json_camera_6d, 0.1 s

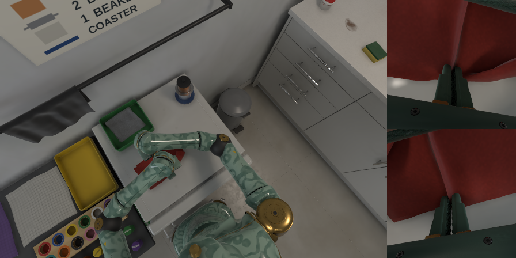R -170 111 941, -1 30 95, -82 55 -18, 5. L -107 189 917, 0 31 95, 82 -54 17, 3. Base. Camera 1795, 0 -31 -95
{"right": {"position": [-0.170, 0.111, 0.941], "rotation": [0.575, 0.782, -0.242, -0.818, 0.546, -0.178], "gripper": 0.005}, "left": {"position": [-0.107, 0.189, 0.917], "rotation": [-0.570, -0.781, 0.257, 0.822, -0.543, 0.173], "gripper": 0.003}, "base": [0.000, 0.000, 0.000]}

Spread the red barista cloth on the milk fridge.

{"right": {"position": [-0.169, 0.111, 0.947], "rotation": [0.575, 0.780, -0.248, -0.818, 0.548, -0.174], "gripper": 0.006}, "left": {"position": [-0.107, 0.190, 0.921], "rotation": [-0.570, -0.780, 0.259, 0.822, -0.542, 0.174], "gripper": 0.005}, "base": [0.000, 0.000, 0.000]}
